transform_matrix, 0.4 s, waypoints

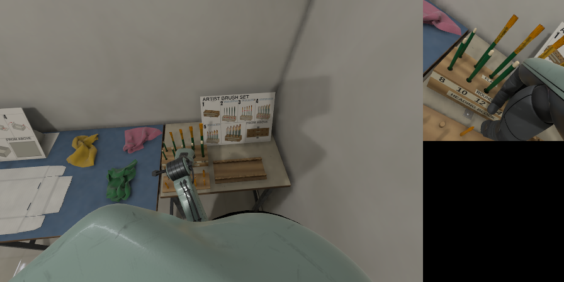R 312 406 893, 1 1 -100, 77 64 1, 4, tips 19 40 149, 21 73 150, 8 52 90, -13 48 80. Base. Head 40 54. Camera 86 46 1677, 45 37 -81, 64 -77 0
matrix: -0.642 0.766 0.013 0.312 0.766 0.642 0.008 0.406 -0.002 0.015 -1.000 0.893; gripper: 0.004; thumb: 0.019 0.040 0.149; index: 0.021 0.073 0.150; middle: 0.008 0.052 0.090; ring: -0.013 0.048 0.080
base: 0.000 0.000 0.000
head: 0.692 0.951

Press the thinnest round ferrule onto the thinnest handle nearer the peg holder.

matrix: -0.610 0.792 0.022 0.308 0.791 0.611 -0.023 0.406 -0.031 0.004 -1.000 0.859; index: 0.021 0.072 0.150; middle: 0.007 0.052 0.089; ring: -0.013 0.048 0.079
head: 0.690 0.951
